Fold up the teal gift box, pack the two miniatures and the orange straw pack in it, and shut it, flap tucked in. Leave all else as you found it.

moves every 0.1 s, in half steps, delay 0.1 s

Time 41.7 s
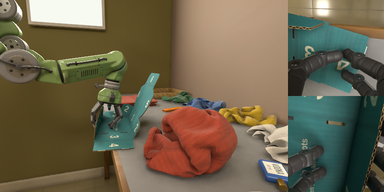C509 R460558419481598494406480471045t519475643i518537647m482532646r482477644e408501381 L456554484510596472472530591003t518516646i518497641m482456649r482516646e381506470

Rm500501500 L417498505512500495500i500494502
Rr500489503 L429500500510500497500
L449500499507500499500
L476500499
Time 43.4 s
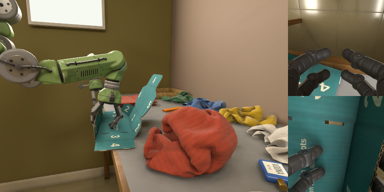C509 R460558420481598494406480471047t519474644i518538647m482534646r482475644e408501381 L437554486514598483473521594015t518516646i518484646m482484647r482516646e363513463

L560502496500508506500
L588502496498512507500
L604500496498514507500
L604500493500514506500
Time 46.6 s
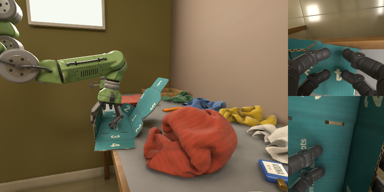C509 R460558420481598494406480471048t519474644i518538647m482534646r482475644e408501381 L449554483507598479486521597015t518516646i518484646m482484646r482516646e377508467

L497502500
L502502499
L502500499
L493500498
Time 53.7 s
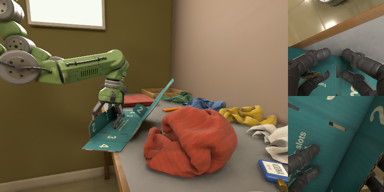C509 R462558420484599495406483472051t519469645i518537647m482531646r482466645e408502381 L465555463493593463515538591015t518516646i518484646m482483647r482516646e395500467

L515486548m500499500
L512468527503500500500t500503500i500497500m500498500r500503500
L515450511t500503500i500496500m500498500r500504500
L518440500506500498500t500503500
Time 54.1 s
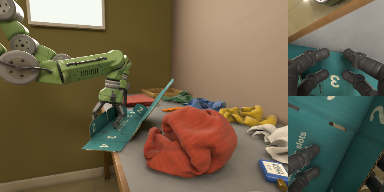C509 R462558420484599495406483472051t519470645i518537647m482531646r482467645e408502381 L468551473493593463515537591019t518518646i518483646m482481647r482517647e399496472

L527450485512500492500m500498500
L533470471521498487500
L543486455533498483500r500501500
L551492446540498479500
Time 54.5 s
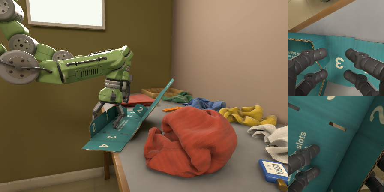C509 R462558420484599495406483472051t519470645i518537647m482531646r482466645e408502381 L473542471498596472517528594025t518521646i518479646m482479647r482520647e401492469

L545494448536498480500
L534494463525498484500
L518498482513500491500
hold
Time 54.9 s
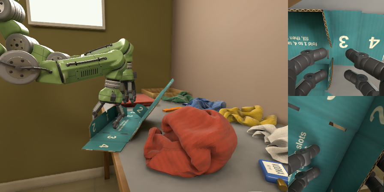C509 R462558420484599495406483472051t519469645i518537647m482531646r482466645e408502381 L483540462511599496517502599025t518521646i518479646m482479647r482521647e401496459

hold
hold
L495508491500498500500
L491518484i500499500
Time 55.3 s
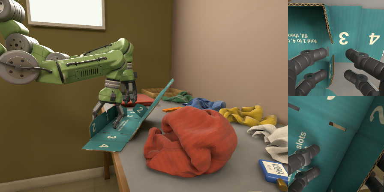C509 R462558420484599495406483472051t519469645i518537647m482531646r482466645e408502381 L484540461512599498518500598025t518521646i518479646m482479647r482521647e402496458

L494528487500498500500
L496534493
L499536498
L500534500t500498500i500502500m500503500r500497500
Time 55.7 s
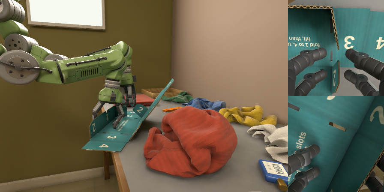C509 R462558420484599495406483472051t519469645i518537647m482531646r482466645e408502381 L483545458512599498516500599026t518521646i518479646m482479647r482521647e400498456

L500520497t500496500i500505500m500506500r500495500
L499510496t500496500
L499504496t500496500i500505500m500506500r500495500
L499504496t500496500i500505500m500506500r500495500
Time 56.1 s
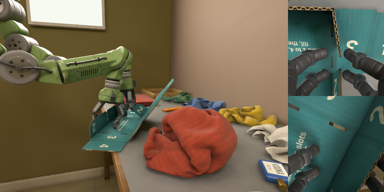C509 R462558420484599495406483472051t519469645i518537647m482531646r482466645e408502381 L483550458512599498516500599020t518518646i518482646m482483647r482517647e399499456

L499504496t500496500i500505500m500506500r500495500
L499504496t500496500i500505500m500506500r500495500
Lt500496500i500505500m500506500r500495500
Lt500496500i500505500m500506500r500495500
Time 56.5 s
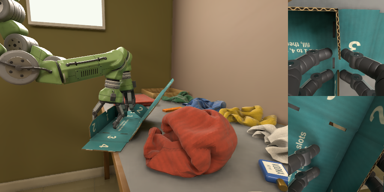C509 R462558420484599495406483472051t519469645i518537647m482531646r482466645e408502381 L482551457512599498516500599010t518513646i518487647m482490647r482512647e399500456

L500500500t500495500i500505500r500494500
Lt500495500i500505500m500502499r500499499
Lt500495500i500505500r500500499
Lt500497498i500506497m500509496r500492496
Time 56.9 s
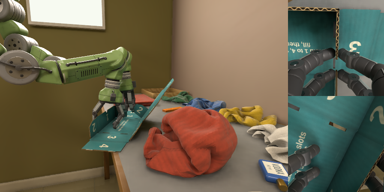C509 R462558420484599495406483472051t519469645i518537647m482531646r482466645e408502381 L482551457512599498516500599001t518509647i518492647m482493648r482509648e399500456

Lt500492496i500513493m500516493r500484493
Lt500488493i500520488m500522489r500477489
Lt500487493
L499500498t500489495i500516492m500518491r500481492
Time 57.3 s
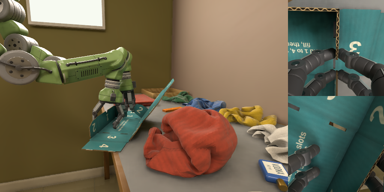C509 R462558420484599495406483472051t519470645i518537647m482531646r482466645e408502381 L482551457512599498516500599000t518508646i518494646m482495647r482509646e399500456

L496504495500500503500t500492496i500512494m500514493r500485494
L491508492500500506500t500494497i500509496m500512495r500488495
L488514489501500507500t500495498i500507497m500510496r500490496
L487518490501500507500t501496498i500506497m500508496r500491496
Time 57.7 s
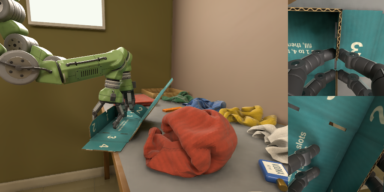C509 R462558420484599495406483472051t519470645i518537647m482531646r482467645e408502381 L482551456511599498516500599000t518508646i518494646m482495647r482508647e399500455

L487522490501500507500t501497499i500505498m500508497r500493497
L490522488502500509500i500504498m500507497
L492522488502500509500t500497499r500494498
L494522490501500507500i500503499m500507497
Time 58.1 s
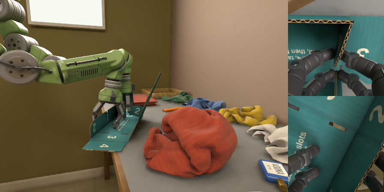C509 R462558420484599495406483471050t519470645i518536647m482531646r482467645e408502381 L480554454506600499516500599000t518508646i518493646m482494647r482509647e399499454

L494526490499500508500t500497499r500495498
L495526488501500507500m500506497
L494528492
L493530498500500503500i500503499r500494498
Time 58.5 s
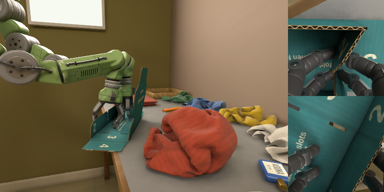C509 R462558420484599495406483471049t519470645i518535647m482531646r482467645e408502381 L479558452501600500516500599000t518509647i518493646m482493647r482509647e401498453

L493526501m500506498
Lt501498499
hold
hold
R485524497496494511500 L485522505500494503500
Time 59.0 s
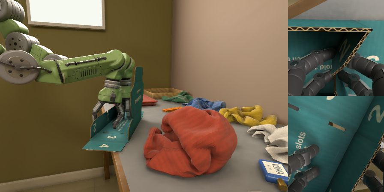C509 R462558420484599495406483471049t519469646i518535647m482531646r482466645e408502381 L479559452501600500516499599001t518509646i518493646m482493647r482509647e401498453

R483520499496488511500 L477518509500488503500
R482518500498484510500 L468516514498484504500
R480516504497480508500 L462514517498482504500
R480516507495478507500 L457514521501480504500
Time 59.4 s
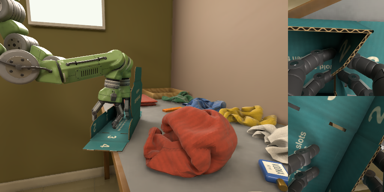C509 R461557420483598494408482466050t519469646i518535647m482531646r482466645e408501381 L476559452502600500510500600001t518509646i518492646m482493647r482509647e398500454

R482516507497476505500 L457514521501478504500
R482516507498474507500 L457514521500478503500
R485516507497474505500 L459514519500478503500
R485516507497476505500 L459514519501478504500
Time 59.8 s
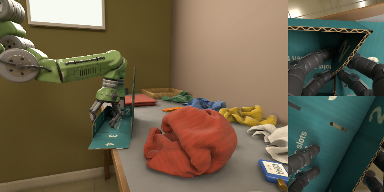C509 R459557421483598491414481452050t519470646i518536647m482531646r482466645e407500382 L469559456502600500495501600001t518509646i518492646m482493647r482509647e391504455

R488516508497476505500 L460514518501478504500
R488516508497476505500 L462514517501478504500
R488516508495478504500 L463514516500480503500
R490516506497480503500 L466514513500482503500
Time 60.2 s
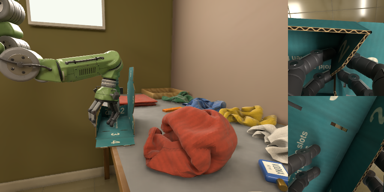C509 R457557423485598488423481440050t519470646i518537647m482531646r482467645e406500384 L462559459501600500479500598001t518509646i518492646m482493647r482509647e385506456

R491516505498484504500 L472514511501486504500
R491514502497488505500 L482514507
L488514505
hold
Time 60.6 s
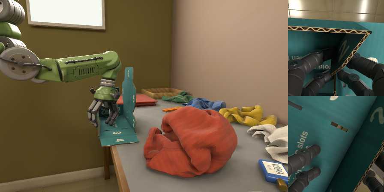C509 R457557424486598487429481432051t519470646i518537647m482531646r482467645e406499385 L458559460501600500470501595001t518509646i518492646m482493647r482509647e381507456

hold
R493494498497498503500m500501500 L493516504t500493497i500512495m500514494r500488495
R493470498t499494501i500497499m500503500r500498501 L491520502t500485493i500522488m500524487r500477488
R494436500t499495500i500501499m500505500r500496500 L490522503t500478488i500531480m500534479r500468481
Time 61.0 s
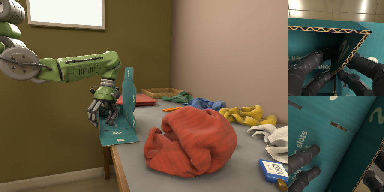C509 R456557424485598486429480432051t519468646i518536647m482531646r482467646e406499384 L458559460501600500470500595001t518509646i518492646m482493647r482509647e381507456

R494418500498500501500t500499500i500501500m500503500r500498500 L490524503500498503500i500530481r500468480
R500428494500508500500r500499500e503440497 L490526501m500533480r500469481e496508501
R507450486501520502500t500503500i500497500m500497500r500503500e503450492 L490528501i500529482e497510500
R516474473503536500500i500495500m500496500r500504500
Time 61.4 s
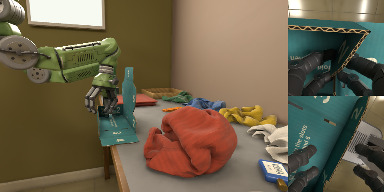C509 R455543423485598486428480433054t519465647i518536647m482535646r482464646e405490384 L458559461502600500470501595000t518507645i518494645m482494646r482507646e381507456

R523492462504548499500t500509498i500486497m500487498r500513498
R529500454507558499500t500505500i500496500m500497500r500504500
R532502452509564498500t500505500i500496500m500496500r500504500
R531504450509564498500t500503501i500498501m500498501r500503501
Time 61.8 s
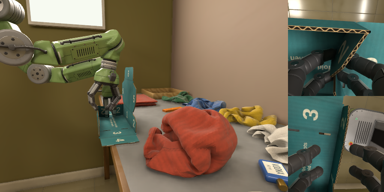C509 R460539416482598495410482460038t518472646i518526645m482527645r482473645e406489379 L458559461501600500470500595000t518507645i518494645m482494646r482507646e381507456

R531504450507566496500t500504501i500496501m500496501
R532504452507566496500t500505500i500496500r500504500
R531504453506566498500t500505500i500495500m500495500r500504500
R531506456506566500500t500506500i500495500m500495500r500504500
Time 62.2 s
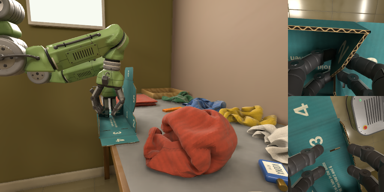C509 R467540406486599510401485506032t518476647i518524647m482524647r482475646e406496372 L458559461501600500470500595000t518507645i518494645m482494646r482507646e381508456

R533510461504566502500t500505500i500495500m500495500r500504500
R534516466503566503500t500505500i500495500m500495500r500504500
R535520470500564506500i500496500m500496500r500504500
R536524475497564508500i500498499m500498499r500501499
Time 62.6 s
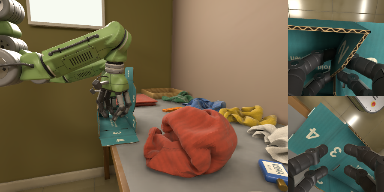C509 R474542397492598519416483551020t518482647i518519647m482519647r482480646e407502368 L458559461501600500470500595000t518507645i518494645m482494646r482507646e381508456

R537528479496566511500t500506498i500492497m500492497r500507498
R537528484496562511500t500501500i500499500m500499500r500502500
R538528489496556511500t500499500
R544528496497546508500
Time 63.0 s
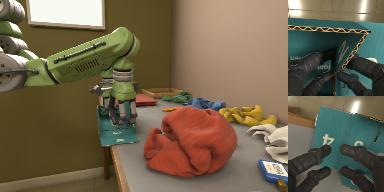C509 R482547392494598520450480584010t518487646i518513645m482513645r482485645e412505366 L458559461501600500470500595000t518507645i518494645m482494646r482507646e381508456

R549524505498532504500r500500501
R550520515498516501500
R544514521500506500500
R526508515
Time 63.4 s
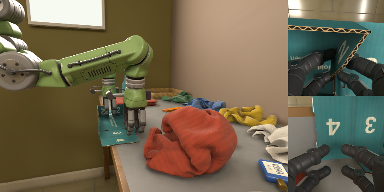C509 R492553393494598520473479594015t518484646i518515646m482516646r482484647e421504367 L458559461501600500470500595000t518507645i518494645m482494646r482507646e381508456

hold
hold
hold
R496500517506500500500
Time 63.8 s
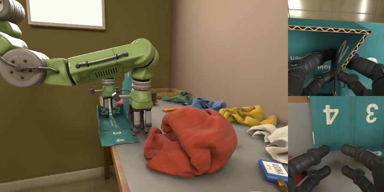C509 R495554394494598520474479594015t518484646i518515646m482516646r482484647e423502368 L458559461501600500470500595000t518507645i518494645m482494646r482507646e381508456

R493502532511500504500
R490504540514500504500
R488502539514498504500
R478502524511500504500
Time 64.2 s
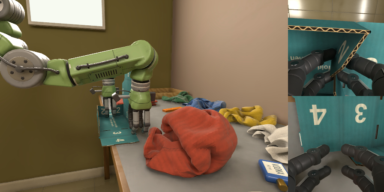C509 R494554400493596527474472593015t518484646i518515646m482516646r482484647e423503369 L458559461501600500470500595000t518507645i518494645m482494646r482507646e381508456

R470502508507500502500
R456502498
R451500495503500500500
R452502499507500502500
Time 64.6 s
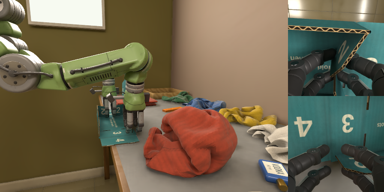C509 R487554402491594532474467591015t518484646i518515646m482516646r482484647e418506368 L458559461501600500470500595000t518507645i518494645m482494646r482507646e381508456

R460502502
R477502504504498502500 L490528501
hold
hold
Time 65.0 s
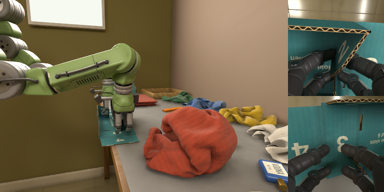C509 R479554402491593535474463589015t518484646i518515646m482516646r482484647e411510366 L458559461501600500470500595000t518507645i518494645m482494646r482507646e381508456

hold
R498500501
R498500504m500501501
R492500515
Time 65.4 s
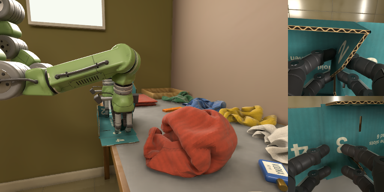C509 R479554402490593536474463589015t518484646i518515646m482515646r482484647e411510366 L458559461501600500470500595000t518507645i518494645m482494646r482507646e381508456

R482500528
R479502544m500502500
R482502552
R490500559
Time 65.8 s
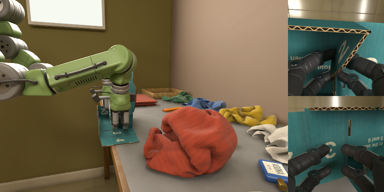C509 R475555409490593536474463589015t518484646i518515646m482515647r482484647e409510368 L458559461501600500470500595000t518507645i518494645m482494646r482507646e381508456

R498500559
R504500551
R508500540
R507500523m500502500
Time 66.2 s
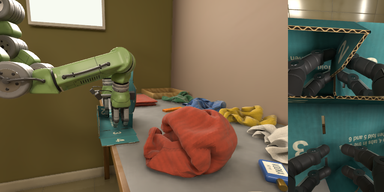C509 R475555420490593535474463589015t518484646i518515646m482516647r482484647e410510372 L458559461501600500470500595000t518507645i518494645m482494646r482507646e381508456

hold
hold
R502500496
R506500479 L490528503488498505500
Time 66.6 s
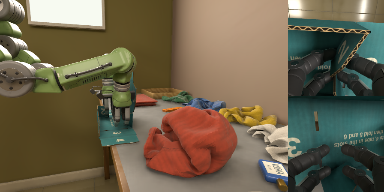C509 R476555422490593536474463589015t518484646i518515646m482517646r482484647e411509373 L458559461501600500470500595000t518507645i518494645m482494646r482507646e381508456

R509500458 L491526505477498507500
R514500430497500500500m500499500 L491526505468498509500
R516500410492500499500 L491524505464498510500
R509498408487500498500 L491524505465498509500
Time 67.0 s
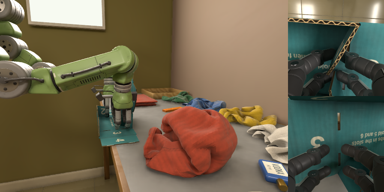C509 R478554410491593535474464590015t518484646i518515646m482517647r482484647e411509370 L458559461500599483469516594000t518507645i518493645m482494646r482506645e382507459

R494498416485500495500m500499500 L493524504471498509500
R468498425485500495500 L493524501481498508500
R446498433485500495500
R445500447489500496500
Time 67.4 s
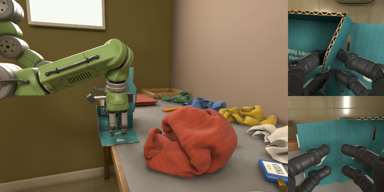C509 R474554393494597526473474593015t518484646i518515646m482516646r482484647e406510365 L458559462499595467468531590000t518506645i518493646m482493646r482505644e384505464

R456500464490500498500
R477500483
R493500495
hold
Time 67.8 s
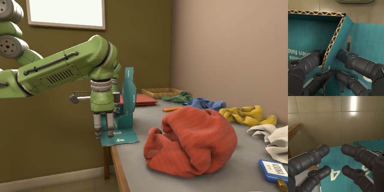C509 R467553386497598521473479594015t518484646i518515646m482516646r482484647e396512363 L458559462499594467468531590000t518506645i518493646m482493646r482505644e384505464

hold
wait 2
R503502500
R504504499
hold
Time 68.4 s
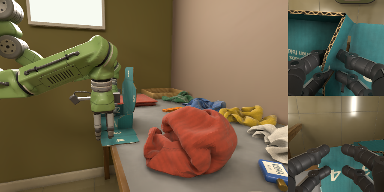C509 R467554386496598520473479594015t518484646i518515646m482516646r482484647e396512363 L458559462499594467468531590000t518506645i518493646m482493646r482505644e384505464

R501502502
hold
hold
R482502494
R461502488
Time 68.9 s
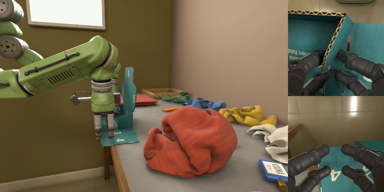C509 R467554386496598520473479594015t518484646i518515646m482516646r482484647e396512363 L458559462499594467468531590000t518506645i518493646m482493646r482505644e384505464

R446502486502500499500
R443502488
R452504502506500500500
R466504519510500502500
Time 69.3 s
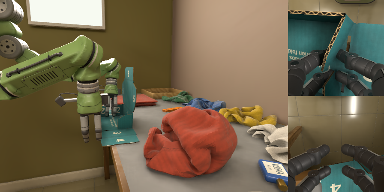C509 R457554383497598521473479594015t518484646i518515646m482516646r482484647e385514361 L458559462499594467468531590000t518506645i518493646m482493646r482505644e384505464

R481504537514500504500
R495504546515498505500
R517502541512498505500
R536500530
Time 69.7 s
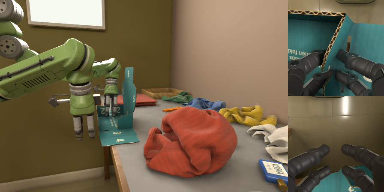C509 R452555389495595530473470591015t518484646i518515646m482516646r482484647e382515361 L458559462499594467468531590000t518506645i518493646m482493646r482505644e384505464

R543500526507500502500
R537500529507500502500
R520502536507500502500
R505502540
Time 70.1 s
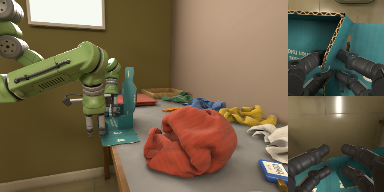C509 R459555396493594535473465590015t518484646i518515646m482515646r482484647e390515362 L458559462499594467468531590000t518506645i518493646m482493646r482505644e384505464

R499500527503502500500
hold
R501500502m500503501
hold
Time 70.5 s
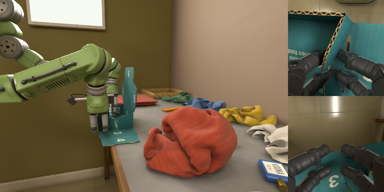C509 R459555401492593537474463589015t518484646i518515646m482514646r482484647e391515363 L458559462499594467468531589000t518506645i518493646m482493646r482505644e384505464

R500500503
R496500514500498500500m500503501
R492500525m500504501
R487502534
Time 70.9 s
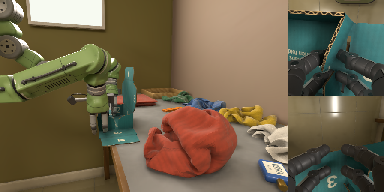C509 R459555403492593537473462589015t518484646i518515646m482515646r482484647e391515363 L458559462499595467468531590000t518506645i518493646m482493646r482505644e384505464

R484502543
R485502541
R489500533m500504501
R494500518
